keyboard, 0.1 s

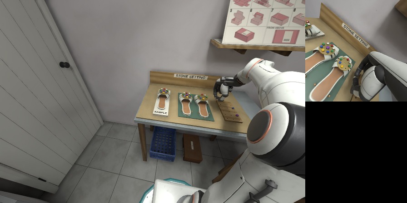R 443 435 559, 1 100 -1, 9 1 100, 0, tips 24 50 155, 26 77 157, 9 63 92, -15 60 82, -31 58 74. Base. Camera 1364, 0 64 77, 100 0 0

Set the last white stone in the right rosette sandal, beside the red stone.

> a14 f1 w17 q4
